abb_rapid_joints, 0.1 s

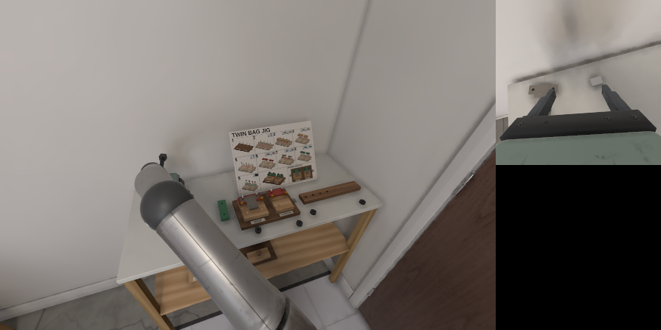R joints -36 57 -23 66 -8 29 46, 776 246 60, 60 -12 -79, -20 -98 0, 90. Torso joints 450. Base. Camera 16 123 677, 77 -25 -59, -31 -95 0
MoveAbsJ [-36.4,56.9,-23.1,66.0,-8.0,29.4,45.8], vmax, fine, tool0;
g_MoveTo 90.0;
Set_torso [450.0];
Set_base [0.0,0.0,0.0];

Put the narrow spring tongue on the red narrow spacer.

MoveAbsJ [-39.0,64.9,-26.8,53.3,-8.0,34.1,51.9], vmax, fine, tool0;
